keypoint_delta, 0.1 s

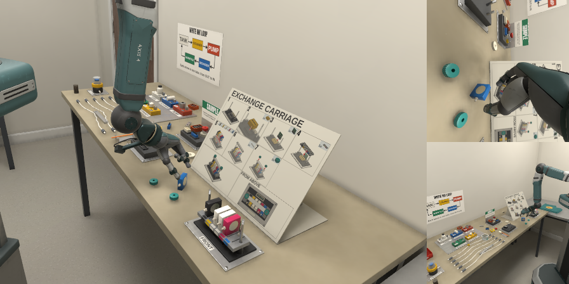R -58 482 835, 53 82 -19, 36 -2 93, 36, tips 15 11 125, 15 82 126, 6 43 74. Base. Camera 541, 3 42 91, 100 -7 0

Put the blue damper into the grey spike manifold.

R499503501503498499501500500t500500500i499501500m500500500 B500500500
